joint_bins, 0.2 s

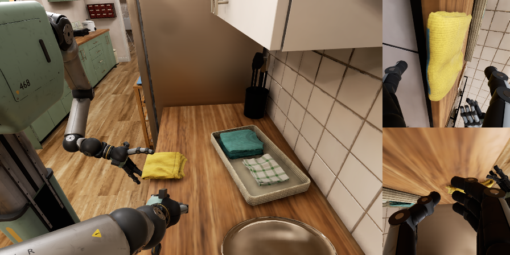R joints 69 62 -106 109 -25 11 -42, 452 -139 992, 10 71 -70, -99 14 0, 17, tips 0 -18 145, 23 16 147, 0 16 146, -23 16 147. L joints -13 35 -79 109 72 -10 -164, 329 115 930, 93 -10 -36, 36 -3 93, 119, tips 0 70 145, 23 -102 130, 0 -67 147, -23 -102 129. Torso joints 922. Base. Camera 524 -529 1524, 0 84 -55, 100 -3 -4

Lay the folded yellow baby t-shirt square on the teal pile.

128 128 128 128 128 128 128 33 128 128 128 128 128 128 128 128 128 128 128 128 128 128 128 128 128 128 128 205 128 123 128 128 127 127 128 133 128 128 128 128 128 128 128 128
